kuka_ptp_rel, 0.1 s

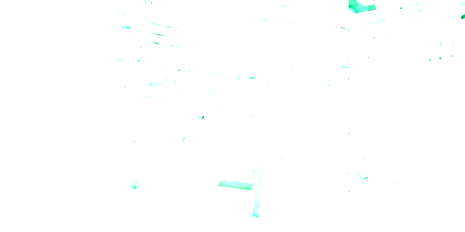R joints 112 27 -90 96 -69 98 -109, 431 -89 179, 0 0 -100, 0 -100 0, 128. L joints 100 45 -94 67 95 -96 -132, 562 353 96, 0 0 -100, -43 90 0, 17. Torso joints 299. Base. Camera -231 837 403, 73 -58 -36, -62 -79 1

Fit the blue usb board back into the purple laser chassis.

L: PTP_REL {A1 -0.38, A2 0.00, A3 -0.03, A4 0.08, A5 -0.14, A6 0.37, A7 0.07}
